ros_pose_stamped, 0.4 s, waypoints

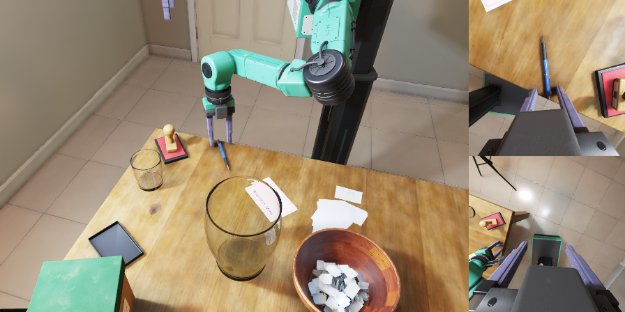R 495 31 1056, 0 0 -100, 0 -100 0, 80. L 342 298 777, -3 10 -99, 97 25 0, 40. Camera 314 1074 1455, -1 -72 -69, -100 1 1
right_pose: {position: {x: 0.4945, y: 0.0309, z: 1.0559}, orientation: {x: 1.000, y: 0.000, z: -0.001, w: 0.001}}
right_gripper: {position: 0.0800}
left_pose: {position: {x: 0.3419, y: 0.2977, z: 0.7770}, orientation: {x: -0.613, y: -0.788, z: -0.032, w: 0.044}}
left_gripper: {position: 0.0398}

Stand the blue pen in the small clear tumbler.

right_pose: {position: {x: 0.4944, y: 0.0307, z: 1.0559}, orientation: {x: 1.000, y: 0.000, z: -0.001, w: 0.001}}
left_pose: {position: {x: 0.3418, y: 0.2974, z: 0.7730}, orientation: {x: -0.613, y: -0.788, z: -0.033, w: 0.043}}
